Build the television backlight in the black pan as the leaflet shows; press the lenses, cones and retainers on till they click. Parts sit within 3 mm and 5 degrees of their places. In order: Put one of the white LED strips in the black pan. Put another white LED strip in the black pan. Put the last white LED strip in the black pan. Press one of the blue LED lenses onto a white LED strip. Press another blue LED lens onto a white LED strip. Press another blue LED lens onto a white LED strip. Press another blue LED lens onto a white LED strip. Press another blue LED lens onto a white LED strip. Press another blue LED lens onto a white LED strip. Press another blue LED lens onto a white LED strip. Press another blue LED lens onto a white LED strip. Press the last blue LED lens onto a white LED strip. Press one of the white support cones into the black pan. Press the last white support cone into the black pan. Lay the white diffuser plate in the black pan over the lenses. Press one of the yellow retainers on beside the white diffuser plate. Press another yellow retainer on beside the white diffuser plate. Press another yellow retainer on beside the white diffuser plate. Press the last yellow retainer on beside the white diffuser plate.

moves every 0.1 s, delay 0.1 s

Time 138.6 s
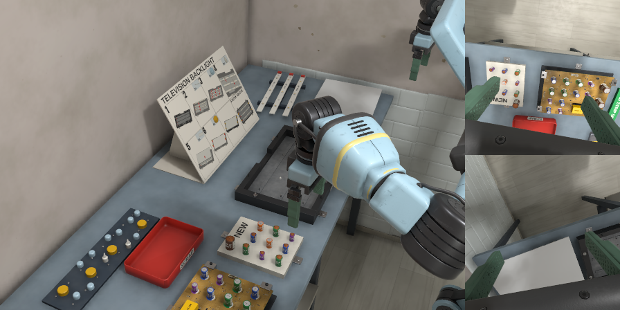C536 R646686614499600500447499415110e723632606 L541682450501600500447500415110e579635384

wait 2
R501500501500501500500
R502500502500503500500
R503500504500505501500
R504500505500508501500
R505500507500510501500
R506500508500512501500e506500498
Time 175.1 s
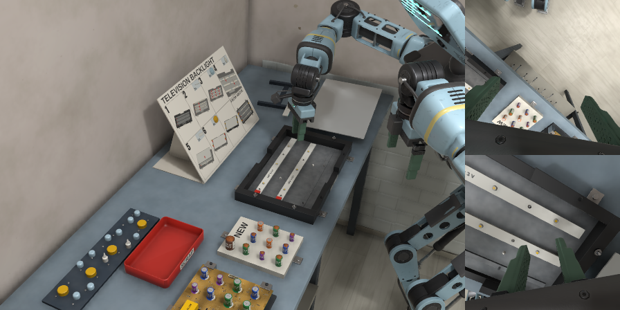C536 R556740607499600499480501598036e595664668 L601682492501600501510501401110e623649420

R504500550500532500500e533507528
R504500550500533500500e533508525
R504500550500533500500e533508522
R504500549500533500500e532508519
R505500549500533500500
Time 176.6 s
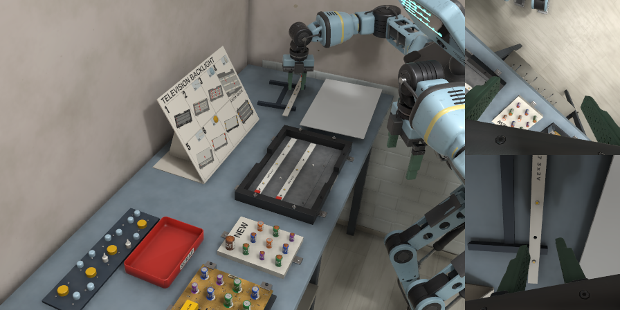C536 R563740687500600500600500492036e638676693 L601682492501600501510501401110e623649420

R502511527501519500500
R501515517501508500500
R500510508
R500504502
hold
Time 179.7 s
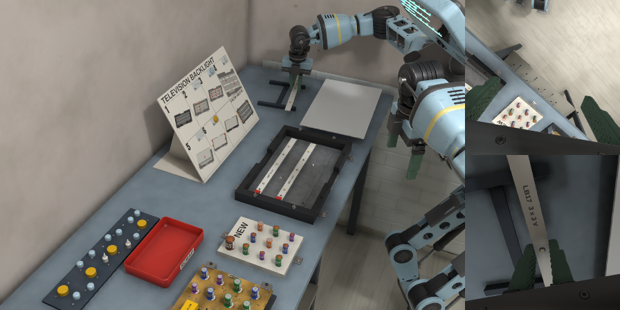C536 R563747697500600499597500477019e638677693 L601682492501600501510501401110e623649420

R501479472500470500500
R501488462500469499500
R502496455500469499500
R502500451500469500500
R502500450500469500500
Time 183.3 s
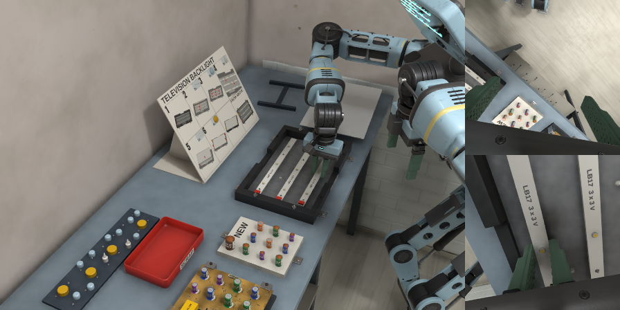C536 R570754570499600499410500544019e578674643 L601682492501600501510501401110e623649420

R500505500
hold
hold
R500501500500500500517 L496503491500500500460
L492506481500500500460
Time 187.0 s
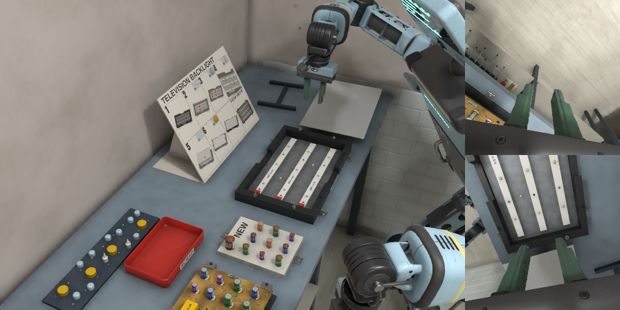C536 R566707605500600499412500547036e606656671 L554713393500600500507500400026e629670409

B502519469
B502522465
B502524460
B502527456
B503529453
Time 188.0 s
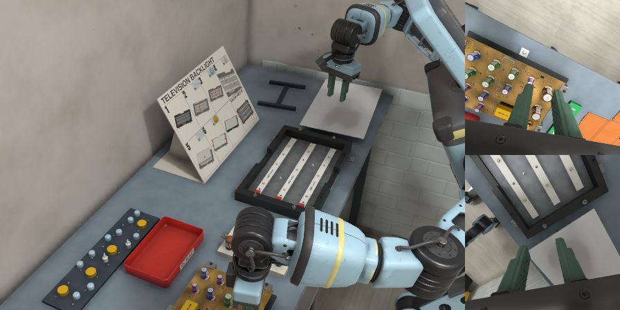C536 R586707610499600499431500572036e644656661 L508713412500600500475500403026e584670404

B504538438
B504539437
B504539436
B505539435
B505539436
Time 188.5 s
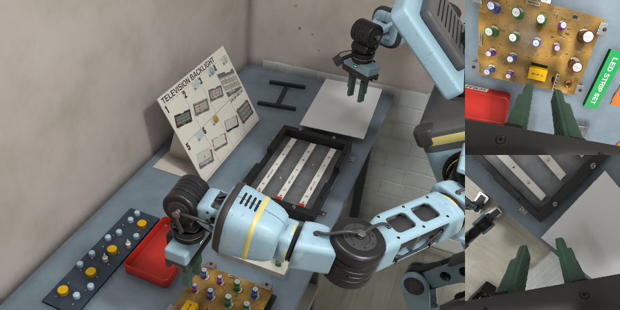C536 R601707609499600499450500586036e670656645 L479713435500600500453500412026e551670409

B504539436
B504539437
B504538438
B504537440
B504536441
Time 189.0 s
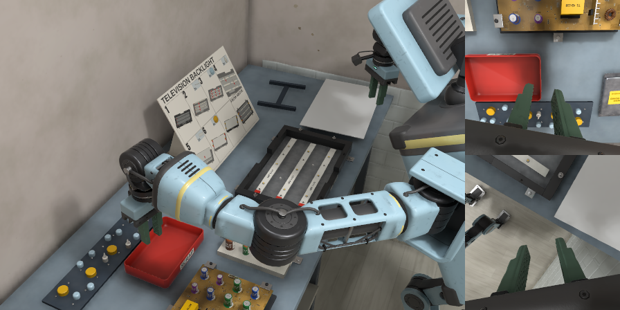C536 R616707605499600500472500596036e691656624 L456713465500600500434500425026e520670423

B504534444
B503532447
B503531450
B503529453
B502527456
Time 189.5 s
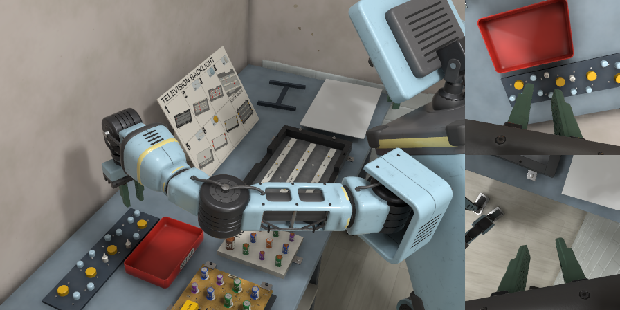C536 R628707599499600500492500600036e705656601 L442713495500600500419500441026e496670441

B502524460
B502522465
B502519469
B501516473
B501513478
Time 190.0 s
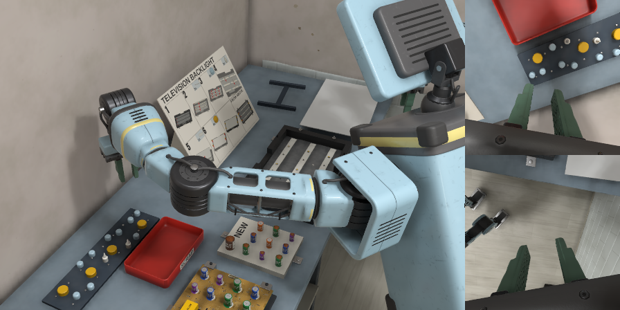C536 R635707593499600500507500600036e712656584 L436713518500600500412500453026e482670456

B500510483
B500508488
B500505493
hold
hold
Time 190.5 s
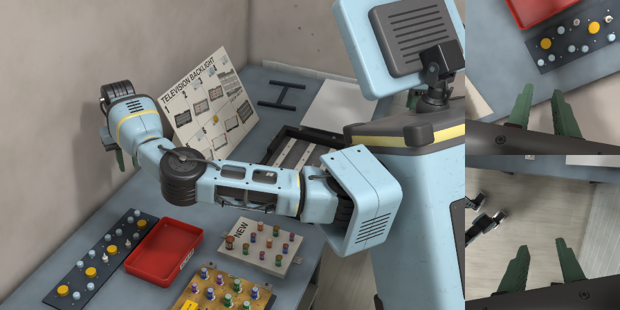C536 R638707590499600500513500599036e714656577 L435713527500600500409500458026e477670462

hold
hold
hold
R500501500e500505501 L500502500
R500507500e499523505 L500507500e499517503
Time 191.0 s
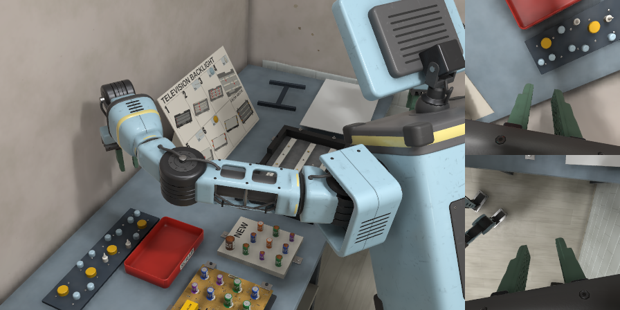C536 R638707590499600500513500599036e714656577 L435713527500600500409500458026e477670462

R500516500499500500500e498543509 L500515500499500500500e499533505
R499523500e496552510 L500524500e499540505
R499527500e496553508 L500527500e499542505
R500524500e496545506 L500523500e500537504
R500519500e496537505 L500518500e500530504
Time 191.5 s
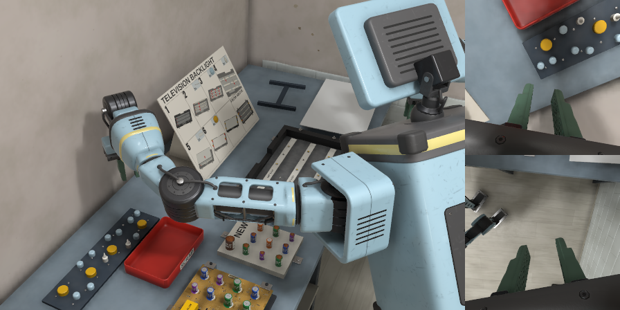C536 R638717590499600499513501599036e713678581 L435723527501600499409500458026e476687464

R500518500e495536505 L500517500e500529504
R500516500e494538505 L500516500e500530505
R500509500e493534505 L500509500e501527507
R500502500501500500500e494520503 Le501516506
Re497507501 L501499501
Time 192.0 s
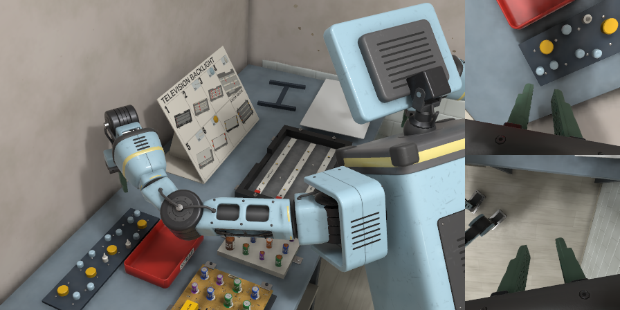C536 R638725590499600499513501599036e710697584 L435731527501600500409500458026e476703467

hold
L500501500
hold
L499504499500502500500
L498509497500506500500e500501492
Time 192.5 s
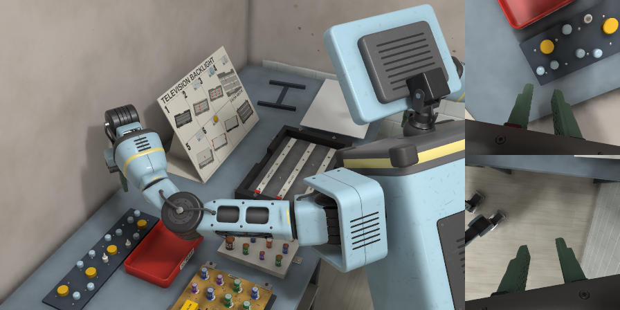C536 R638725590499600500513500599036e709699584 L435731527501600500409500458026e476703468

L497515496501509501500e498500488
L497519495500512501500
L497522496500511500500
L497522497
L498517498
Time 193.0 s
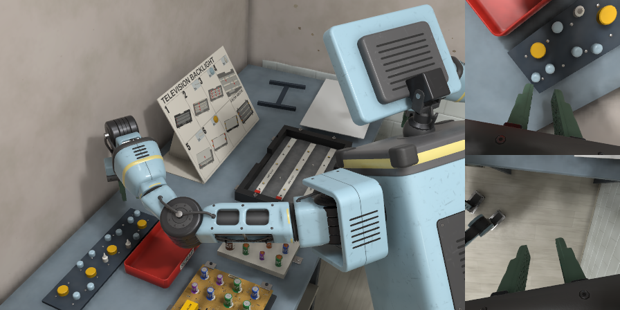C536 R638725590499600500513500599036e709699584 L434739525500600500404500474026e476705463

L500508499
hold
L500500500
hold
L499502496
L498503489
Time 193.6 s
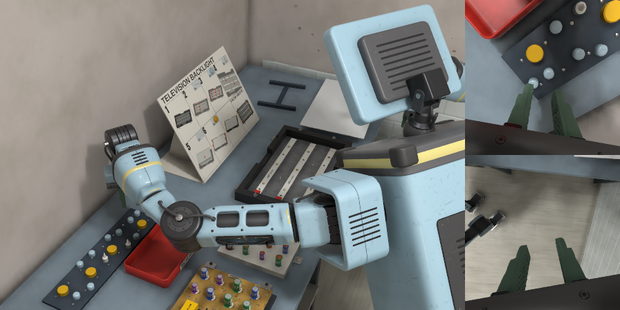C536 R638725590499600500513500599036e709699584 L433744524500600500403500474026e476706462

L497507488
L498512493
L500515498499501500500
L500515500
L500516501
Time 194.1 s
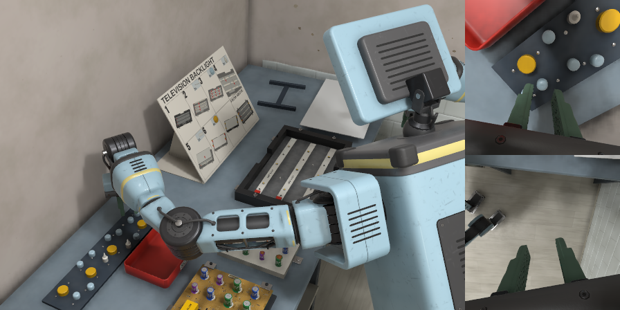C536 R638725590499600500513500599036e709699584 L432748520500600500403500475026e476708458

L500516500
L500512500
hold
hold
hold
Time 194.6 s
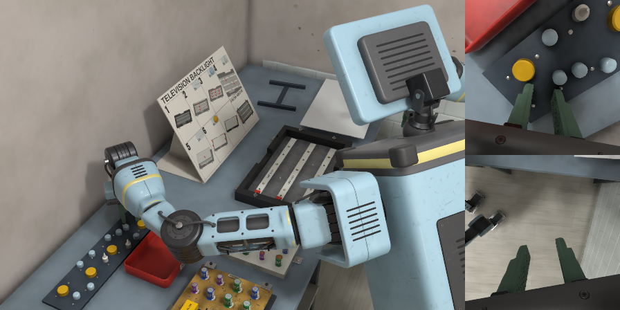C536 R638725590499600500513500599036e709699584 L433755521500600500403500475026e477710458

L500492500
L500483500
L500480500
L500482500
L500489500
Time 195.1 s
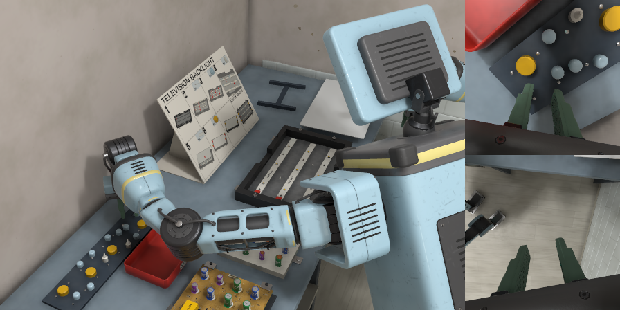C536 R638725590499600500513500599036e709699584 L432749521500600500403500475026e476708458

hold
hold
L500501498500503500500
L499501496500507500500
L498500494500512500500
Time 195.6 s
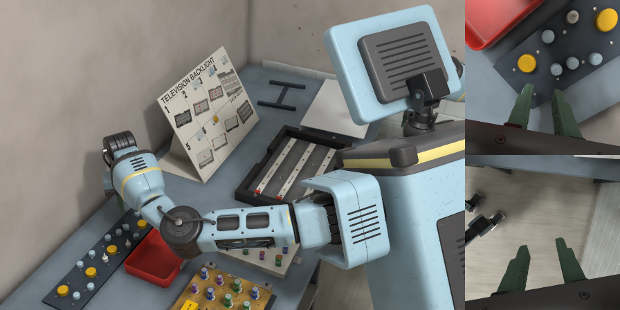C536 R638725590499600500513500599036e709699584 L432747520500600500403500477026e476707458

L498501492500516500500
L498501491500518500500
L498501491500518500500
L497500492501517500500
L498501492501516500500
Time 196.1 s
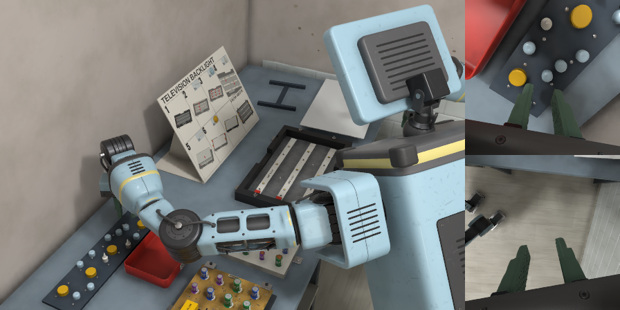C536 R638725590499600500513500599036e709699584 L431747516500600500400500505026e476706454

L498501493500513500500
L499500496500509500500
L500500499500504500500
hold
hold
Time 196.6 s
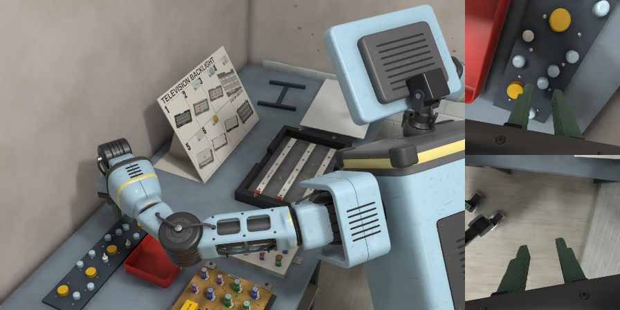C536 R638725590499600500513500599036e709699584 L431747513500600500403500526026e476706451

L500508499
L499516499499500500500
L499519499
L500516500
L500509500e501500497
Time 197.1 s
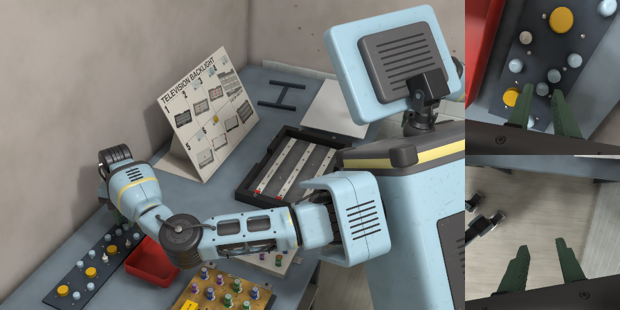C536 R638725590499600500513500599036e709699584 L430753513500600500403500526026e476707451

Le500497498
hold
hold
L500500500500500500474
hold
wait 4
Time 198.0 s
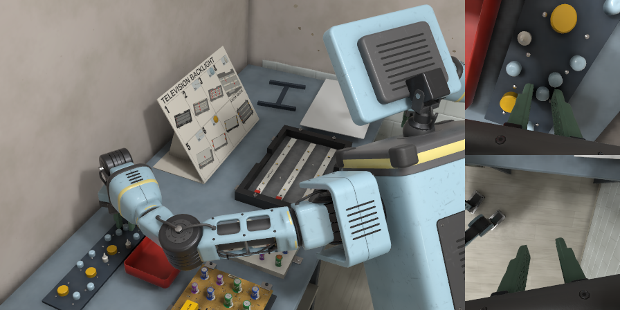C536 R638725590499600500513500599036e709699584 L431755513500600500403500526026e476707451

hold
hold
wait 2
L500498500
L500488500
L502477502
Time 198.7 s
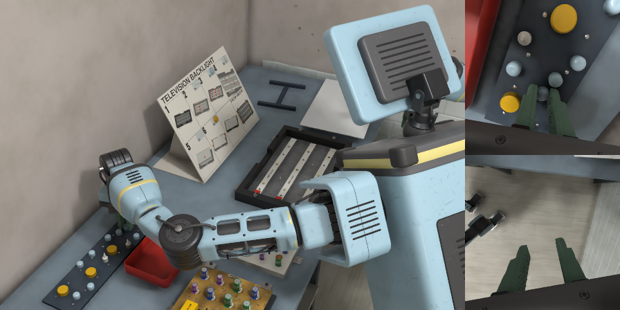C536 R638725590499600500513500599036e709699584 L431755513500600500403500526016e476707451

L510469508
L521467517
L532478526
L539491532
L542499534
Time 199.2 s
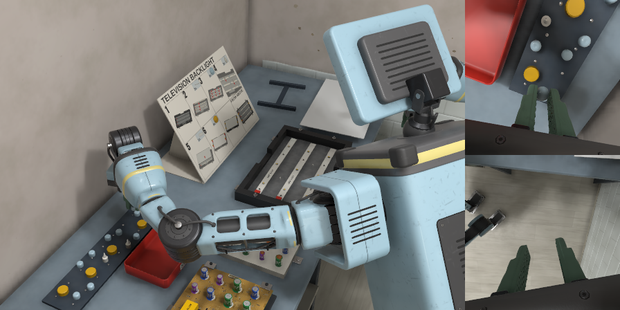C536 R638725590499600500513500599036e709699584 L439741520499600500403500526016e476705454

L543500535
L542501535e502502521
L542501534e502498521
L542500534e502495523
L543501535e504498527
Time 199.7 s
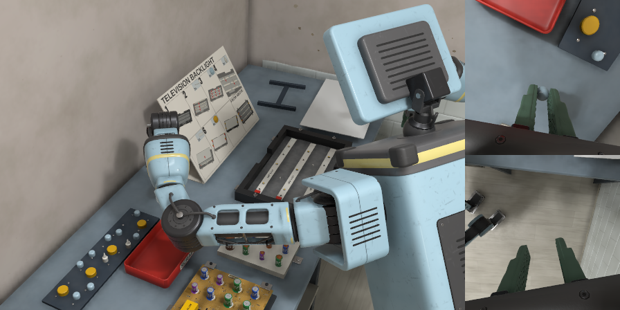C536 R638725590499600500513500599036e709699584 L462740538499600499403499525016e477707465

L542500534501500499500e505497530
L542501534e506495530
L542500534e508493532
L542500534e511496535
L542500534e514499537
